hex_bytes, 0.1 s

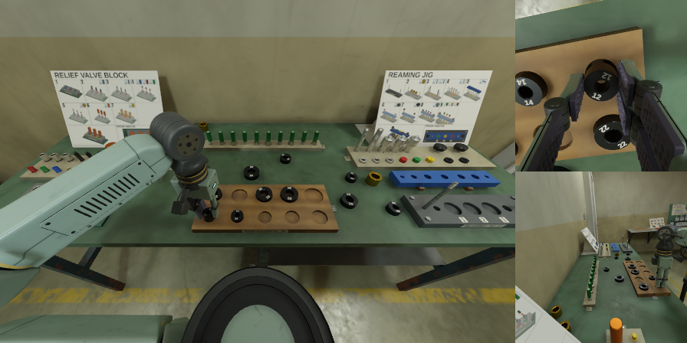R -139 418 253, 0 100 0, -98 0 19, 31. Base. Head 0 46. Camera 476, 0 72 69, 100 0 0

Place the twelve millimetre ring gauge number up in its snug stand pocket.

80580A8208038057C8D12800800800800800
